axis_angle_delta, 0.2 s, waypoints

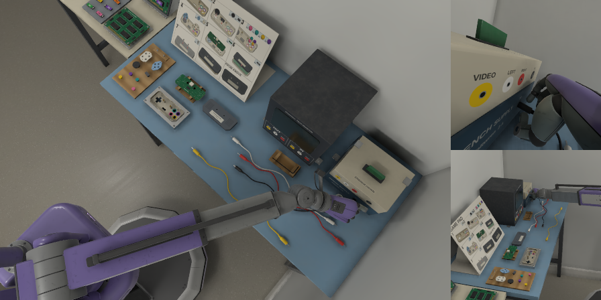R 735 -511 29, 47 -31 -82, 12 -90 41, 7, tips 17 29 104, 18 67 105, 7 34 79, -8 30 71, -18 31 64. Base. Camera 370 -277 1056, 22 21 -95, 64 -77 -2

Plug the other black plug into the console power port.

position: -0.1 0.0 0.1; gripper: 0.6; thumb: 0.0 0.0 0.0; index: 0.0 -0.1 0.0; middle: -0.1 0.0 0.2; ring: 0.0 0.1 0.2; little: 0.0 0.1 0.6
base: 0.0 0.0 0.0
